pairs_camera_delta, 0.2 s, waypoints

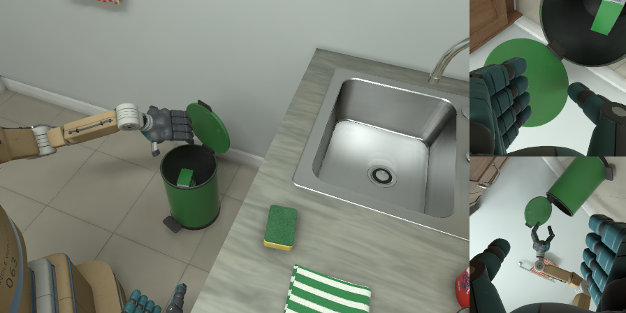R -207 405 1017, 16 -57 80, -77 44 47, 118, tips 0 -74 181, 43 70 184, 14 70 184, -14 70 184, -43 70 184. L -214 -89 1401, 51 15 85, -85 24 46, 60, tips 0 45 180, 43 -41 184, 14 -41 184, -14 -41 184, -43 -41 184. Camera 1550, 0 -65 -76

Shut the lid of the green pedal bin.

R: position x=+0 y=+1 z=+0 rotation rx=+0.1 ry=-0.1 rz=+0.1 grip=+1 thumb thumb_x=+0 thumb_y=+0 thumb_z=+0 index index_x=+0 index_y=+0 index_z=+0 middle middle_x=+0 middle_y=+0 middle_z=+0 ring ring_x=+0 ring_y=+0 ring_z=+0 little little_x=+0 little_y=+0 little_z=+0 | L: position x=+27 y=-60 z=-64 rotation rx=-5.8 ry=-0.2 rz=-15.3 grip=-6 thumb thumb_x=+0 thumb_y=-2 thumb_z=+0 index index_x=+0 index_y=+0 index_z=+0 middle middle_x=+0 middle_y=+0 middle_z=+0 ring ring_x=+0 ring_y=+0 ring_z=+0 little little_x=+0 little_y=+0 little_z=+0
